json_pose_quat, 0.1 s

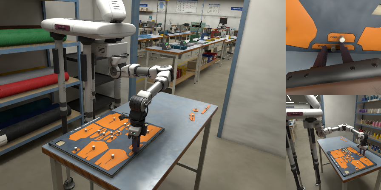R 644 -385 30, 0 0 -100, -26 96 0, 34. Base. Camera 1100 -1130 622, -47 81 -35, 85 52 6
{"arm": {"position": [0.644, -0.385, 0.030], "rotation": [0.000, 0.133, -0.991, 0.001], "gripper": 0.034}, "base": [0.000, 0.000, 0.000]}

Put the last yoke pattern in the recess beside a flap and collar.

{"arm": {"position": [0.644, -0.385, 0.036], "rotation": [0.001, 0.133, -0.991, 0.001]}}
